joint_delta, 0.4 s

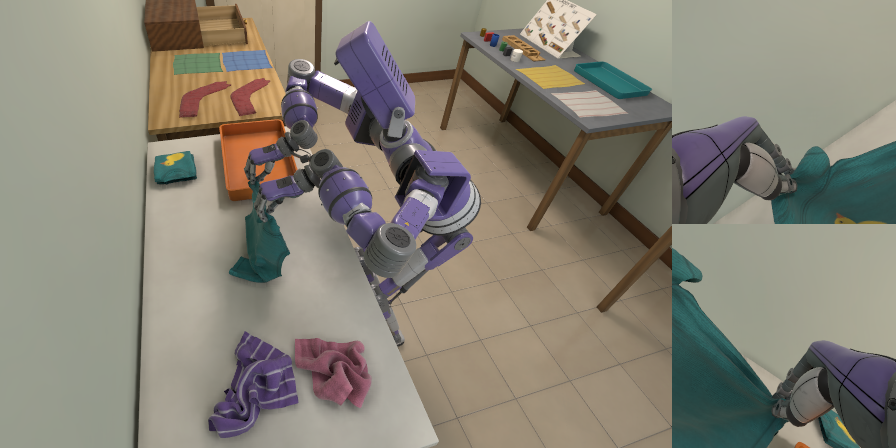R joints -40 133 73 135 35 -80 98, 530 -106 191, 38 0 -92, 92 0 38, 0, tips 16 37 125, 21 50 126, 6 50 125, -12 47 122. L joints 134 52 -85 133 46 -86 81, 529 127 264, 38 0 -92, -92 0 -38, 0, tips 17 -38 125, 22 -51 126, 5 -48 126, -12 -48 122. Torso joints 341. Base. Camera 598 936 1034, -23 -66 -71, -96 28 5

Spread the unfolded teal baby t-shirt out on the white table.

R500503498501505496499500t504535482i497478489m499491494r500501500 L498500500503502497500500t502463481i496523489m500511494r500500500 B500500500
